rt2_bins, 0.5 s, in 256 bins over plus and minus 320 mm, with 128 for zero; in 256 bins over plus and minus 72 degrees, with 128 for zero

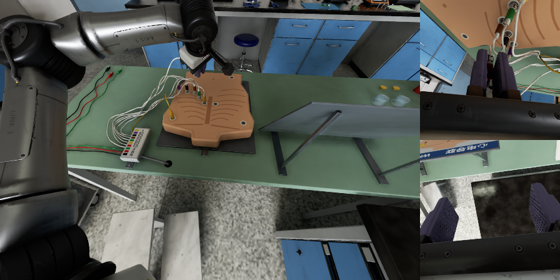R 584 -397 399, 37 21 -91, 50 -87 0, 94. L 583 326 174, 33 33 -88, -94 23 -26, 11. Camera 220 39 429, 47 31 -83, 55 -84 0

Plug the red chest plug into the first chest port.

0 128 128 128 128 128 128 0 128 99 104 144 148 105 255
